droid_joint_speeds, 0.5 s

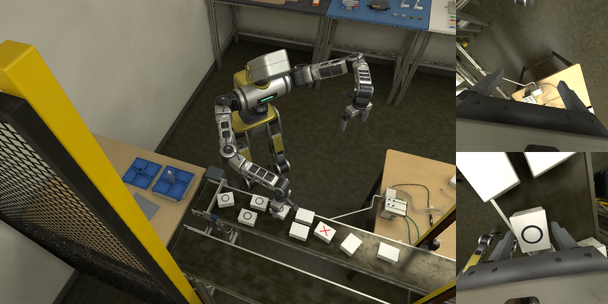R joints 86 24 -90 55 -92 87 3, 585 -196 34, 0 0 -100, 48 -88 0, 76. L joints 126 50 -106 89 -67 103 -142, 449 280 257, 0 0 -100, 0 100 0, 110. Torso joints 405. Base. Camera 1164 -621 1456, -57 20 -80, 43 90 -8

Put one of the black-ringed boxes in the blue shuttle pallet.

[0.08, 0.02, 0.02, 0.04, 0.03, 0.09, 0.02, 0.55, 0.00, 0.00, 0.00, 0.00, 0.00, 0.00, 0.00, 0.00, 0.000, 0.000, 0.000, 0.000]
